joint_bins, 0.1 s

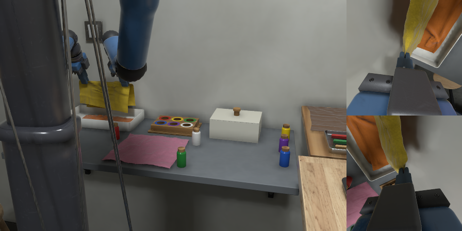R joints -26 27 78 -16 -82 -56, 648 -12 982, 46 -8 -88, 87 -15 47, 2. L joints -2 24 82 3 -79 -98, 682 180 983, 47 -7 -88, -87 15 -47, 2. Torso joints 775. Base. Camera -855 -387 1360, 94 11 -33, 11 -99 -1

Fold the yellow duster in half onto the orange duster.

128 128 125 128 131 129 0 128 128 125 128 131 128 12 128 128 128 128
